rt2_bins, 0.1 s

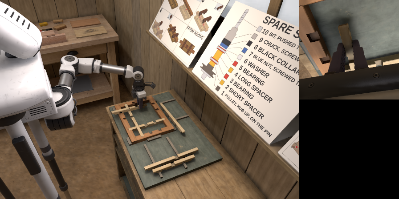R 682 211 842, -1 -7 -100, -4 -100 7, 16. Base. Camera 271 -795 1770, 33 70 -63, 90 -43 0

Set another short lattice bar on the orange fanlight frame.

0 128 128 126 128 128 128 255 128 128 128
